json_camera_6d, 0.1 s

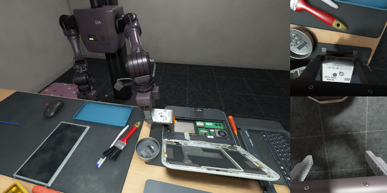R -347 64 927, 4 78 63, 97 11 -20, 110. L 24 64 555, 20 78 60, 15 -63 77, 69. Camera 1227, -4 -78 -63
{"right": {"position": [-0.347, 0.064, 0.927], "rotation": [0.228, -0.618, 0.753, 0.973, 0.114, -0.201], "gripper": 0.110}, "left": {"position": [0.024, 0.064, 0.555], "rotation": [-0.968, 0.066, 0.243, 0.150, -0.626, 0.766], "gripper": 0.069}}

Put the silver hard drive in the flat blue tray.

{"right": {"position": [-0.347, 0.061, 0.925], "rotation": [0.228, -0.617, 0.753, 0.973, 0.114, -0.202], "gripper": 0.110}, "left": {"position": [0.023, 0.065, 0.555], "rotation": [-0.968, 0.067, 0.244, 0.150, -0.626, 0.766], "gripper": 0.055}}
